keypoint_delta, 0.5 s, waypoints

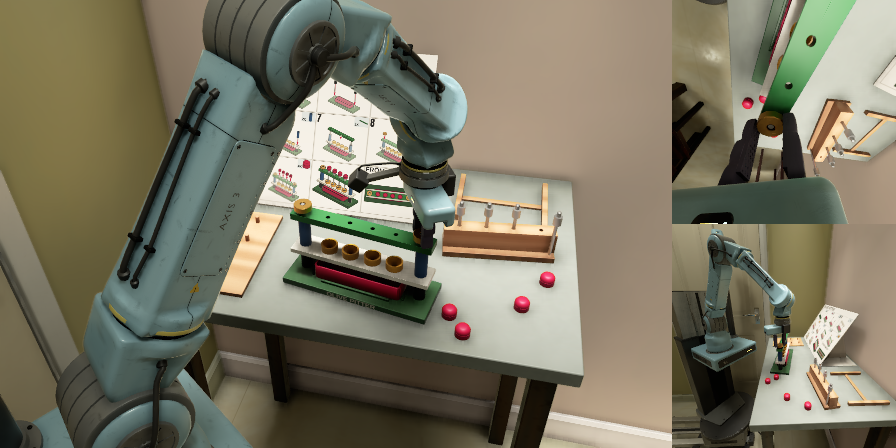R 107 588 740, 0 100 0, -20 0 98, 27. Base. Camera 736, -2 62 79, 100 3 0

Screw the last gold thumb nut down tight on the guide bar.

R514501495476500535526500467 B500500500
